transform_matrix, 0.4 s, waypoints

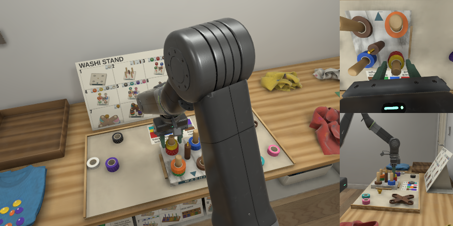R 551 55 88, 0 0 -100, -8 100 0, 53. Base. Camera 19 176 741, 72 -16 -68, -25 -97 -3
matrix: -0.997 -0.082 -0.001 0.551 -0.082 0.997 0.002 0.055 0.001 0.002 -1.000 0.088; gripper: 0.053
base: 0.000 0.000 0.000

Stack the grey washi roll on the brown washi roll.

matrix: -0.998 -0.057 -0.001 0.598 -0.057 0.998 0.002 0.065 0.000 0.002 -1.000 0.104; gripper: 0.056
